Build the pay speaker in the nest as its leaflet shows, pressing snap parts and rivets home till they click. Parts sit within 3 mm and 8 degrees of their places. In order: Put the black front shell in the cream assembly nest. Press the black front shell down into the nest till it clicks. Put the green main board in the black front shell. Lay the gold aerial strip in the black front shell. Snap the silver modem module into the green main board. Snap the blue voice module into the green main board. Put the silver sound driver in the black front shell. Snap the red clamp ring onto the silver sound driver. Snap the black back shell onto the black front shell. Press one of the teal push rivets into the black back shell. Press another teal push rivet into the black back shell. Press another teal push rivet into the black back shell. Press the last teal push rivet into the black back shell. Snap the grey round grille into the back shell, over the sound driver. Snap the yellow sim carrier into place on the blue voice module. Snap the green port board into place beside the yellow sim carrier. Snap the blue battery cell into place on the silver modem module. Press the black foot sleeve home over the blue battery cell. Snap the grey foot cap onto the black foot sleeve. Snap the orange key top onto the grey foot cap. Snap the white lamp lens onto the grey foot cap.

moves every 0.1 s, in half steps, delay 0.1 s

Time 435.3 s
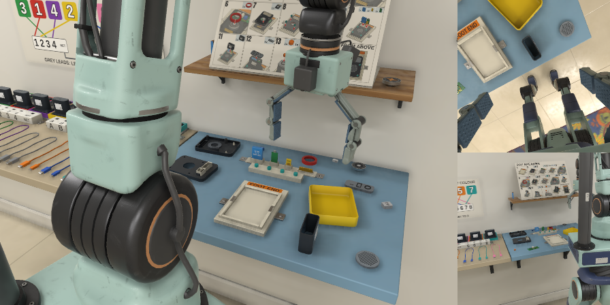C529 R538583402501600499577499436138e486472343

hold
B501503500
B503510500
B505518500
B506523500
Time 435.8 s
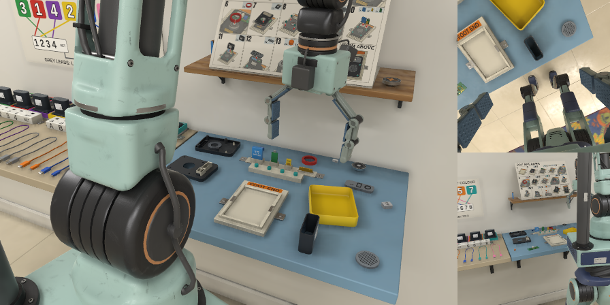C529 R536583404501600500577499436138e485472345

B506524500
B505520500
B503512500
hold
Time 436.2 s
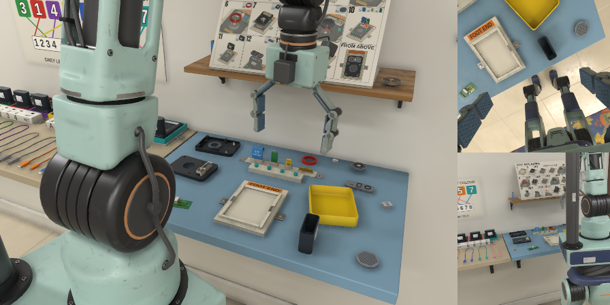C529 R530583413501600499577499436138e479472353

hold
hold
hold
hold
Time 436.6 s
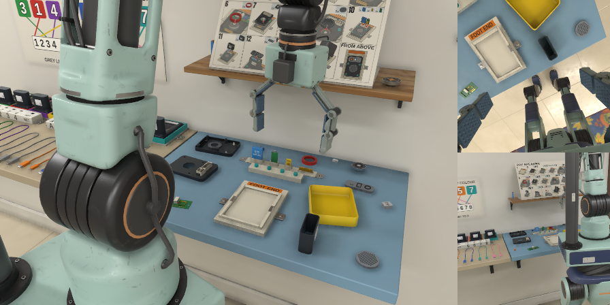C529 R530583413501600499577499436138e479472353

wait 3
Re499506497
R500498500
R500498500e496514492
Re494518492
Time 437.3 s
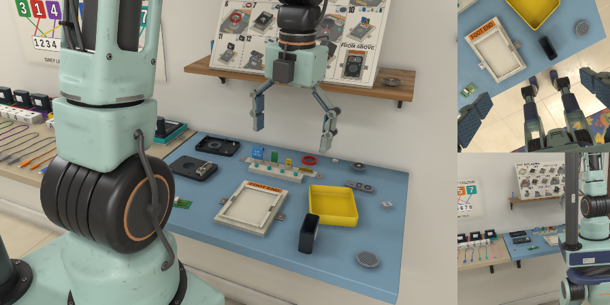C529 R530583413501600500577499436138e479472353

Re494520492
Re494522492
Re495526490
Re495528490
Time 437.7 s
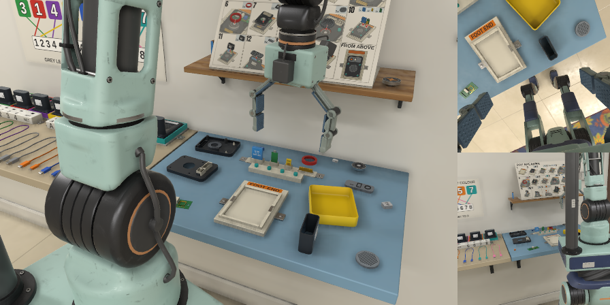C529 R530583413501600500577499436138e477477351

Re495530490
Re495532490
Re495534490
Re495536490
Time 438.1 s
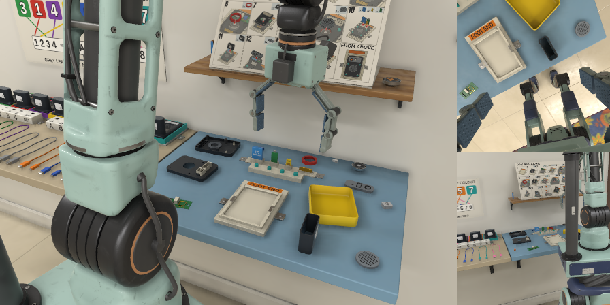C529 R530583413501600500577499436138e476483349

Re494538492
Re494540492
Re496540492
Re496540492
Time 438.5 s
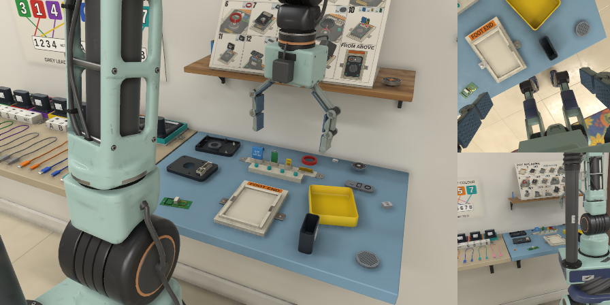C529 R530583413501600500577499436138e475492347

Re497540495
Re497540495
Re497540497
R500500500e499540497
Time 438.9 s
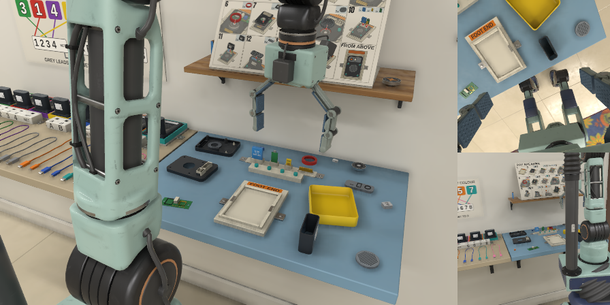C529 R530583413501600500577499436138e474500345

Re499540497
Re500540500
Re500540500
Re502540501
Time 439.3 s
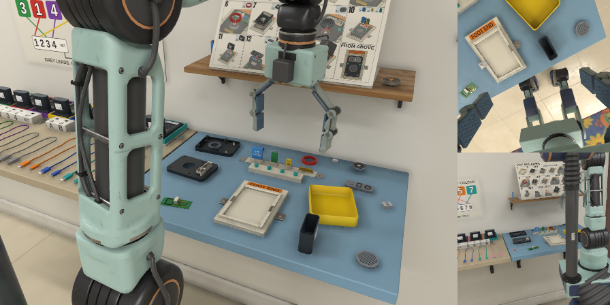C529 R530583413501600500577499436138e474509344

Re501540503
Re501540503
R499502502500498500500e503542503
Re503542505
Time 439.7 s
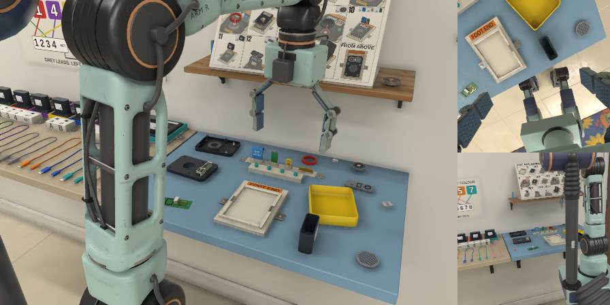C529 R530583413501600500577499436138e474518344

Re502542507
Re503536505
Re503528505
Re503522505
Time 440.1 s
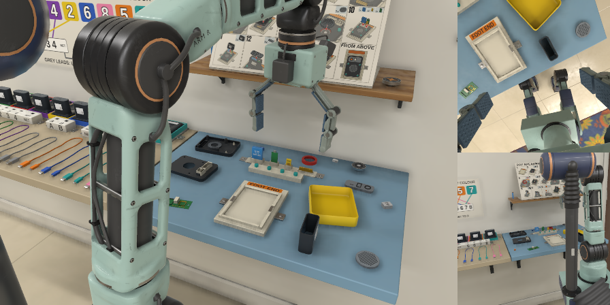C529 R530583413501600500577499436138e474527345

R500502500e503520503
Re503516503
hold
Re501510503
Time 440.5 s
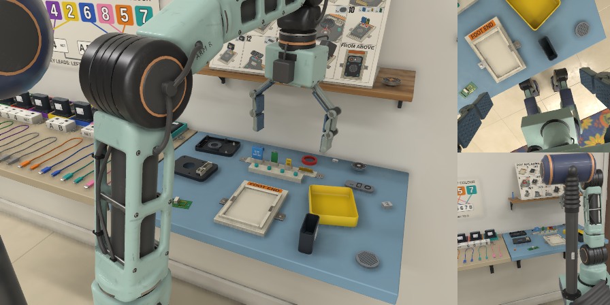C529 R530583413501600500577499436138e475531346

hold
hold
hold
hold
R490500518503498499460
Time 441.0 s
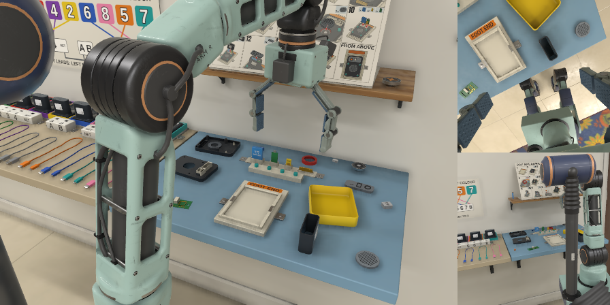C529 R530583413501600500577499436138e475533346

R479502537505498497460
R471516556506496496460
R467532567509496492460
R459544579511494493460
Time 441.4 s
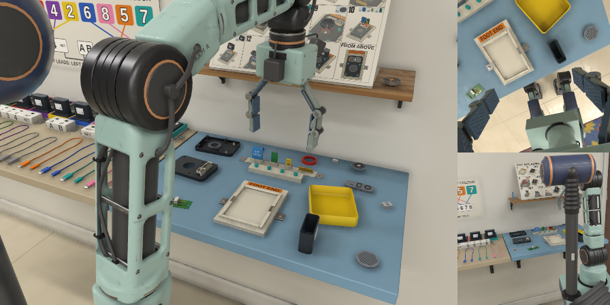C529 R526584420503600503578499438115e474533348

R452548587511494491460
R453552592513494492460
R453552592513494492460
R453552590513492492462
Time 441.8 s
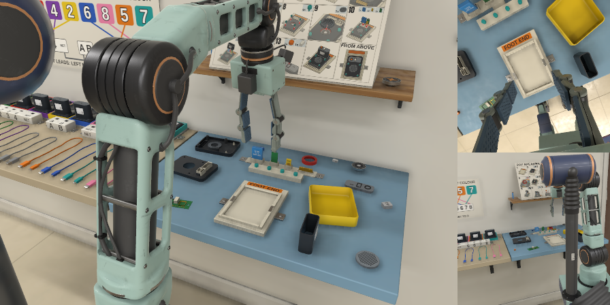C529 R517594439509599511581499441057e474533351

R450552593515492492500
R453552592515494492500
R454552594515494492500
R455552592515492492500
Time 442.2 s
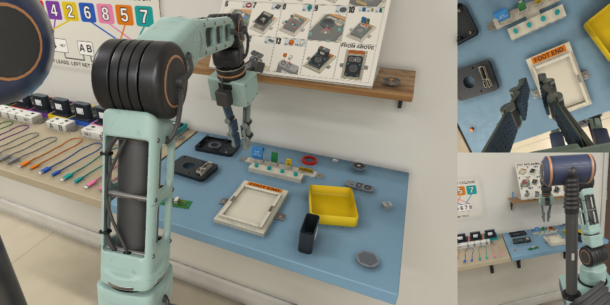C529 R506606459514597520584499446019e473535359

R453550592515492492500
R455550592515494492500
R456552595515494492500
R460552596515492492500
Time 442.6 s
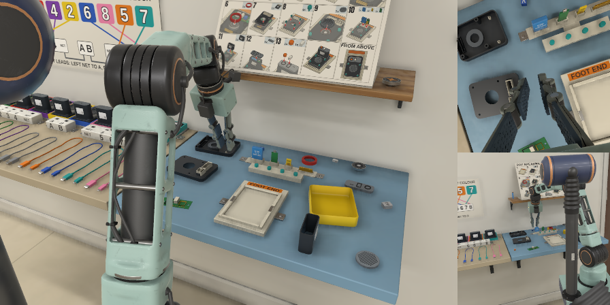C529 R496617479518593530587499450019e472539371

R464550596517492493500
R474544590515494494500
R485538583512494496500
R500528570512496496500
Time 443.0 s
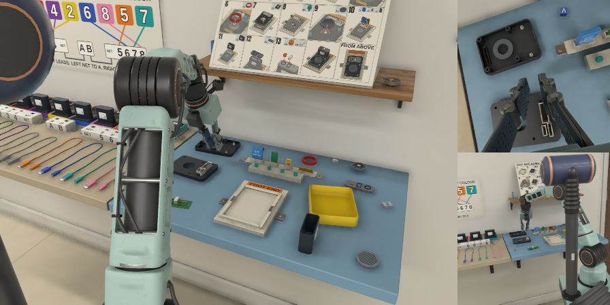C529 R488628500521589540589499455019e470547385

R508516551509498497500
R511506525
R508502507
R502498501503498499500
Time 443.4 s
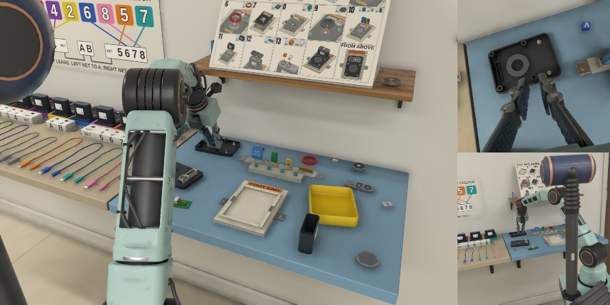C529 R488633511522586545590500456019e470553393

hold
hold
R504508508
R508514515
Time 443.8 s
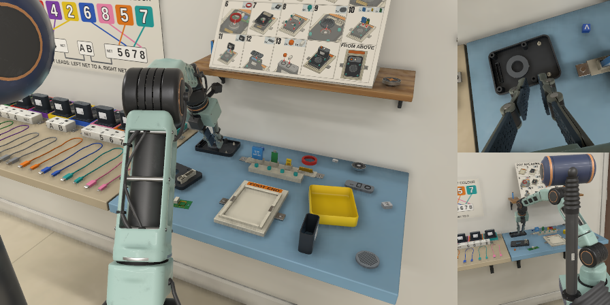C529 R489632511522586546590500457019e470553392

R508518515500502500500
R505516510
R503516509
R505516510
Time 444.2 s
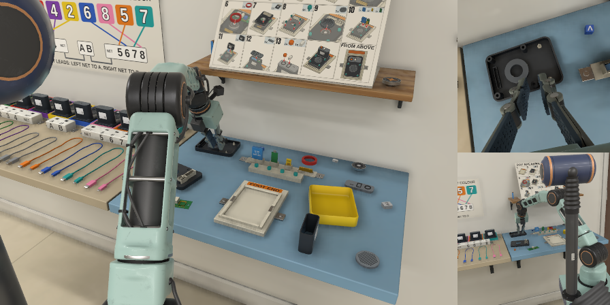C529 R490636514523586546590500456019e470555395

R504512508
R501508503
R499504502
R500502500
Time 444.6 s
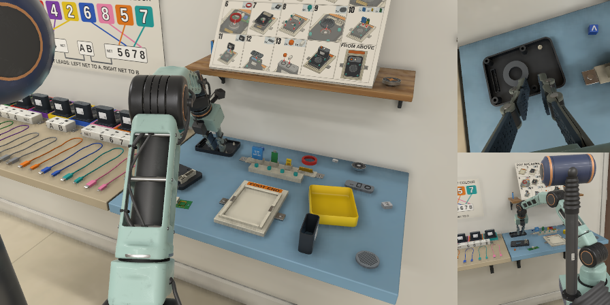C529 R491638515523586546590500456019e470557397

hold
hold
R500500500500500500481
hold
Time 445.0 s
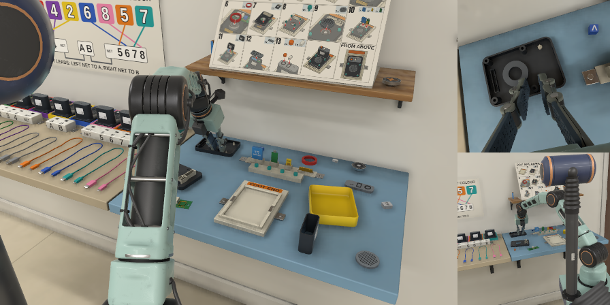C529 R491639515523586546590500456019e470557397

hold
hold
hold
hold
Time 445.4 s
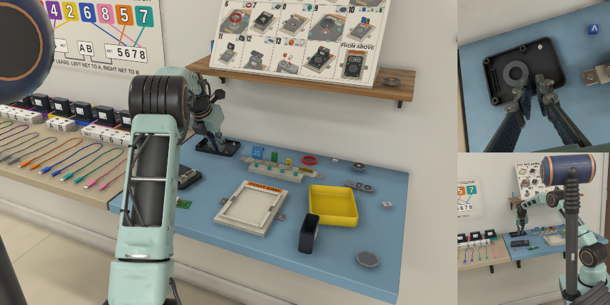C529 R491639515523586546590500456010e470557397

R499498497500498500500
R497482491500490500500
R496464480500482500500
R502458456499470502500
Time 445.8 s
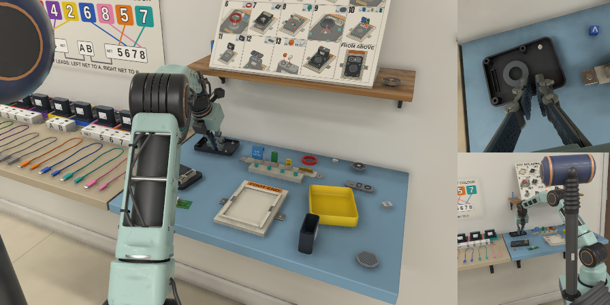C529 R490636514520586547592500461010e471556396

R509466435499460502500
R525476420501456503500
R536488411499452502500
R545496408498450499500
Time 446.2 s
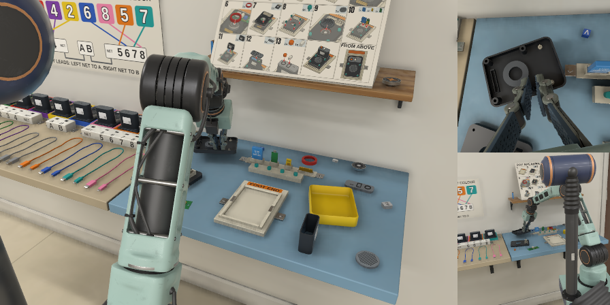C529 R494630499505585552599500490010e480546381

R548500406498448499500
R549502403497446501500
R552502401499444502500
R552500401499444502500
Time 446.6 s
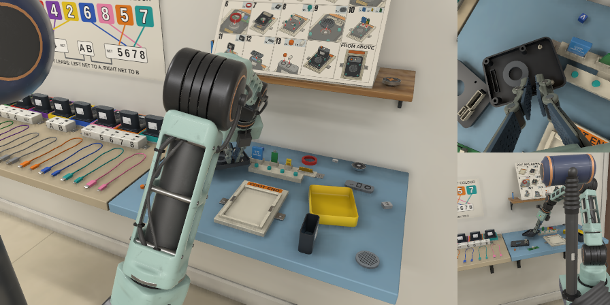C529 R504630478485586549596500529010e492541365

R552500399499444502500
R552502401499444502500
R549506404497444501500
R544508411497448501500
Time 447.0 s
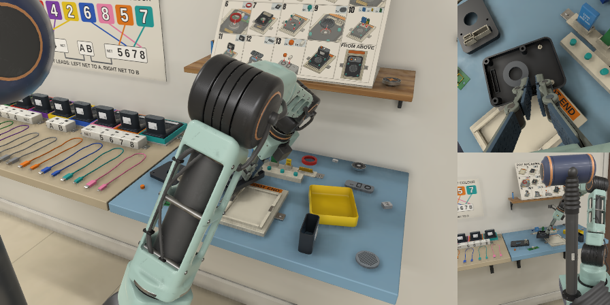C529 R515630456467586539576500565010e501541354

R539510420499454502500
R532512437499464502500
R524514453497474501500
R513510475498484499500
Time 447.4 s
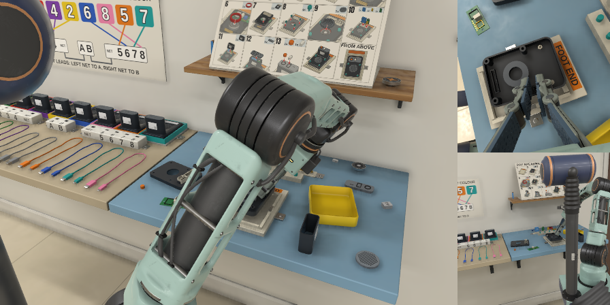C529 R523632440456586526552501585010e510544350

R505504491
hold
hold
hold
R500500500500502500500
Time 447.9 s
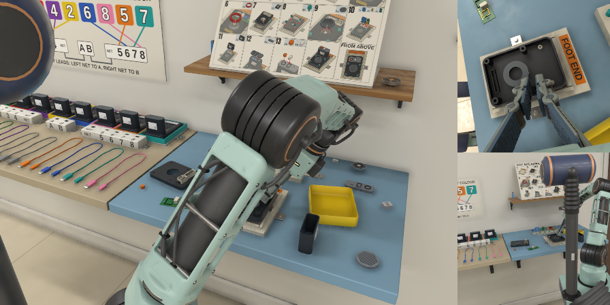C529 R524633438455586524548501588010e512545350

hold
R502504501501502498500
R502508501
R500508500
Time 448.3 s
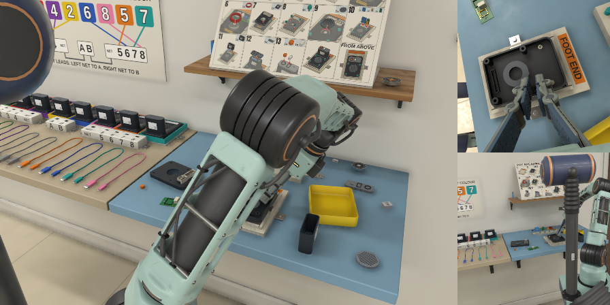C529 R524634438456586525549500587010e511545350

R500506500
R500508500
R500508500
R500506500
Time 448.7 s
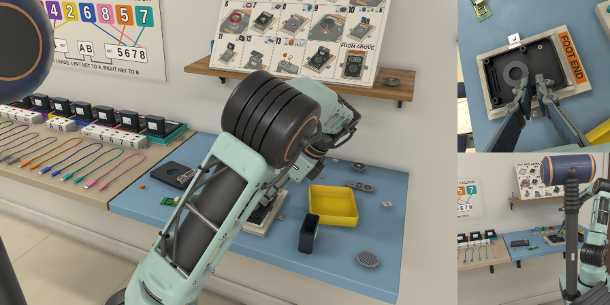C529 R524636438456586525549500587010e512545350

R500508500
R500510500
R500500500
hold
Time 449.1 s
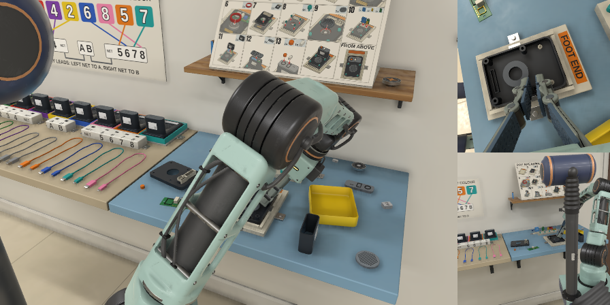C529 R524636438455586525549500587010e512545350

hold
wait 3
R500500500500500500515
hold
hold
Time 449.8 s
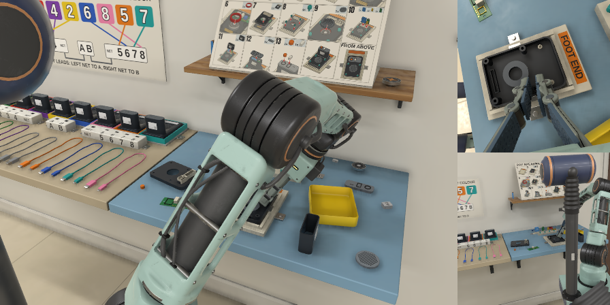C529 R524636438456586525549500587011e511545350

hold
hold
hold
R500492500498502499500
R500476500498506499500
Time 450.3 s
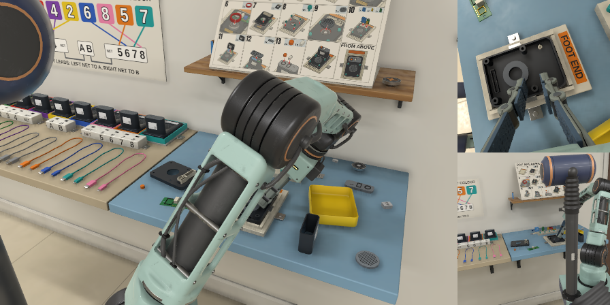C529 R524636438456586525549500587025e511545350

R498472499497514495500
R495480496494528492500
R489490496491542489500
R484492497487550487500
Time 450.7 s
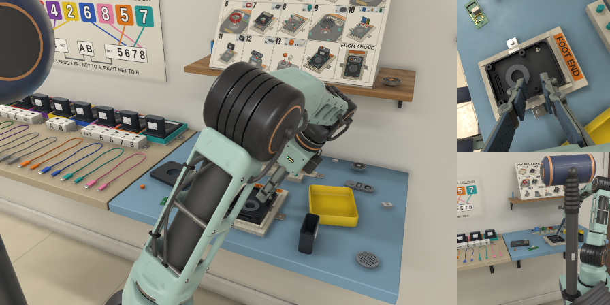C529 R523631438462588527559501581025e505541348

R482494496484556486500
R481498494481564487500
R478500495478568489500
R478502497475568492500
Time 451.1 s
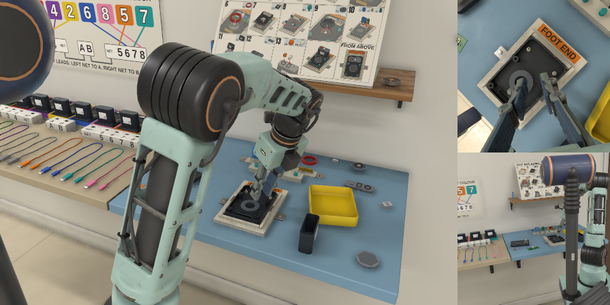C529 R519630437483594529588501548025e487535346

R482504498475568494500
R484506499476566496500
R485508499478562501500
R490508499480556504500
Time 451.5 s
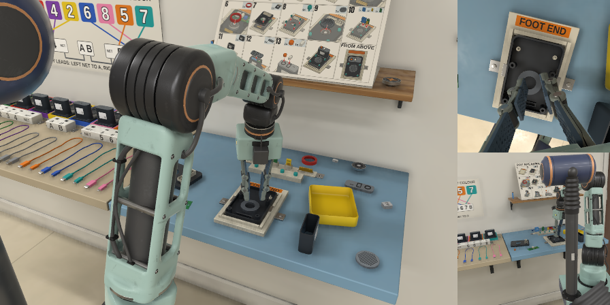C529 R515630437500599515600500499025e482534349

R492508499482548504500
R494508500486540504500
R496506501491528503500
hold
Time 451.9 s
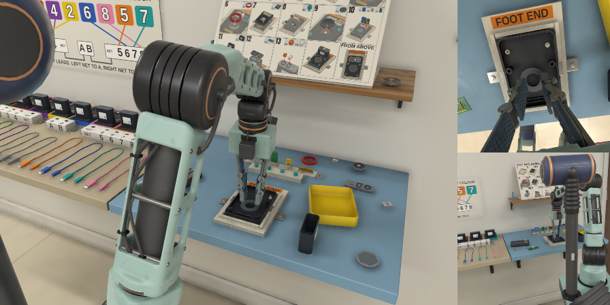C529 R513632437501600502593500462025e486536355

R500500500500504500500
hold
hold
R500502500
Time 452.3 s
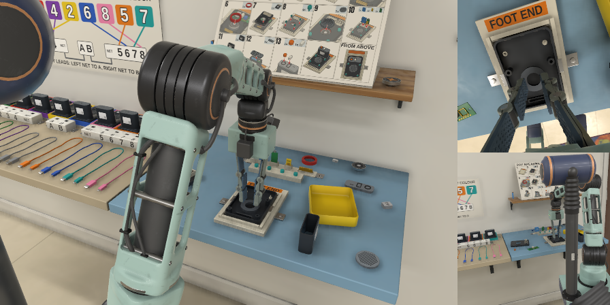C529 R513632437500600500590500456025e487536356

R500504500
R500508500
R500510500
R500508500
